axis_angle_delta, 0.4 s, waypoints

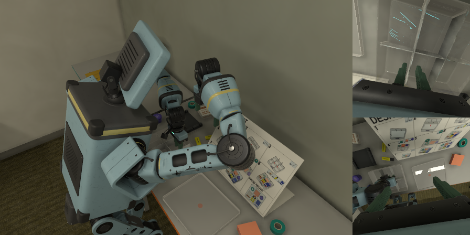R 382 -196 358, 0 0 -100, 0 -100 0, 110. L 334 -34 70, 0 0 -100, 0 100 0, 24. Base. Camera -100 -811 1012, 37 67 -65, 85 -53 -6

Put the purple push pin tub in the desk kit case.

right position: -3.5 -3.7 -7.0; rotation: 0.91 0.31 -0.28 0.2
left position: 0.7 6.7 4.0; rotation: 0.32 0.62 0.71 0.5; gripper: 8.2
base: -0.1 0.0 0.0
